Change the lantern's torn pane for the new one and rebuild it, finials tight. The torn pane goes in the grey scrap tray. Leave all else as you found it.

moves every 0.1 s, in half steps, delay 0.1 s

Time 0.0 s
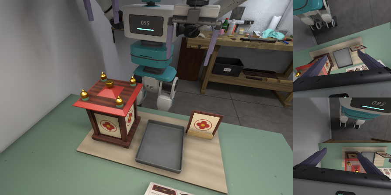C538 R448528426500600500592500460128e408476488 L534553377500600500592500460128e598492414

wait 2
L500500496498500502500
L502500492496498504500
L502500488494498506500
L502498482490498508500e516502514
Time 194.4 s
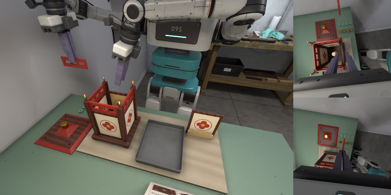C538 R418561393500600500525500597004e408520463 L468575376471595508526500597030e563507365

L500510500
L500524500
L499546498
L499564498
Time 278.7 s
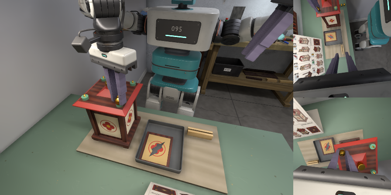C538 R474572340500600500431500573025e445511410 L570538351470595508525500597028e648509379

R500504500500620500500
R500504500500618500500
R500504500500618500500e508482505
R500504500500614500510
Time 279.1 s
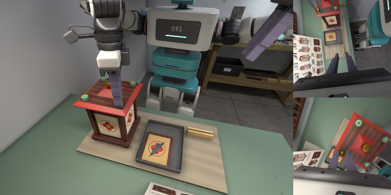C538 R474572340500600500513500599025e447508410 L570538352470595508525500597028e648509379

R500504500500582500508
R500504500500540500500
R500504500500486500500
R500502500500440500500
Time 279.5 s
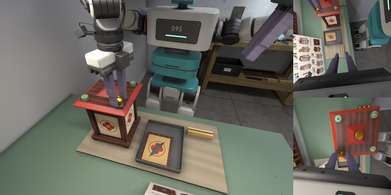C538 R474573340500600500543500590033e447507410 L570538351470595508525500597028e648509379

R500500500500406500500
R500500500500388500500
R500500500500382500500
R500500500500382500500
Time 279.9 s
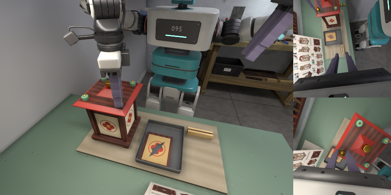C538 R474573341500600500467500594033e446510410 L570538351470595508525500597028e648509379

R500500500500382500500
R500498500500382500500
R500500500500382500500
R500500500500382500500
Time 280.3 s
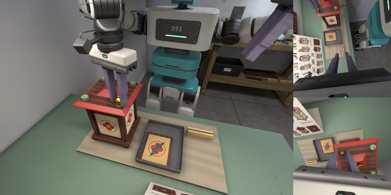C538 R474573340500600500406500533033e444513409 L570538351470595508525500597028e648509379

R500500500500382500500
R500500500501380502500e502504499
R500500500501380502500
R500500500500382500500
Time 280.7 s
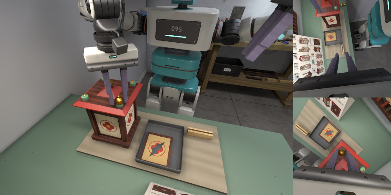C538 R474573341500600500415500447033e444515409 L570538351470595508525500597028e648510379

R500500500502382499500
R500500500502382499500
R500500500500382500500
R500500500500382500500
